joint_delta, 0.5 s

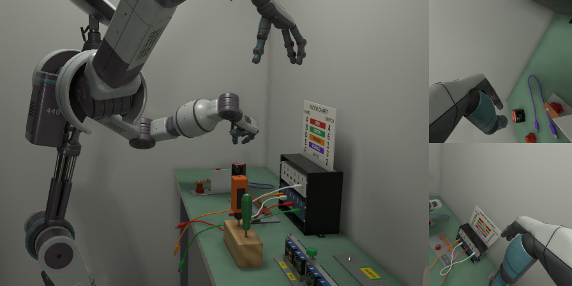R joints 19 122 22 123 108 -66 43, 500 -334 1457, 0 0 -100, 100 0 0, 119, tips 21 -14 152, 30 130 154, 6 130 155. L joints 66 30 -55 109 3 -108 16, 732 192 1099, 13 71 -69, -99 17 0, 7, tips 21 -39 153, 23 -77 155, 9 -54 93. Torso joints 544. Base. Camera -346 -1419 1470, 50 85 -19, 86 -50 2

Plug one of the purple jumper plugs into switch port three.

R501500500500501499500500 L487493517377454449590499t500501500i500500500m500500500 B500500500
